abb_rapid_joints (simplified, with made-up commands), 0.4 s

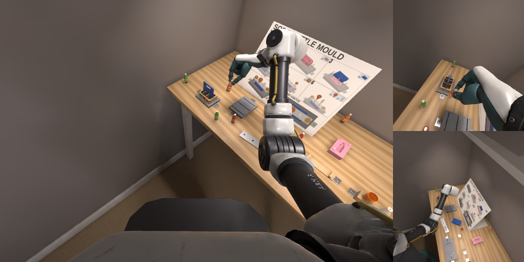R joints 45 6 81 44 -95 -18, 606 -143 160, -10 33 -94, 80 58 12, 0, tips 16 39 125, 16 58 126, 6 44 70, -10 41 62, -22 39 57. Torso joints 425. Base. Camera 65 -3 615, 55 1 -84, 1 -100 0
MoveAbsJ [45.0,6.5,81.2,44.0,-94.7,-17.6], v10, fine, tool0;
g_MoveTo 0.0;
Set_thumb [15.8,39.1,125.2];
Set_index [16.1,57.5,126.0];
Set_middle [6.4,43.7,69.6];
Set_ring [-9.6,41.1,61.9];
Set_little [-21.7,39.2,56.6];
Set_torso [424.7];
Set_base [0.0,0.0,0.0];

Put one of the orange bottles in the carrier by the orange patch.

MoveAbsJ [53.7,0.9,56.1,40.8,-82.6,-29.9], v300, fine, tool0;
Set_thumb [16.1,43.6,124.0];
Set_index [16.7,53.2,124.8];
Set_middle [6.4,43.6,70.3];
Set_ring [-9.7,40.8,62.2];
Set_little [-21.4,39.5,57.1];
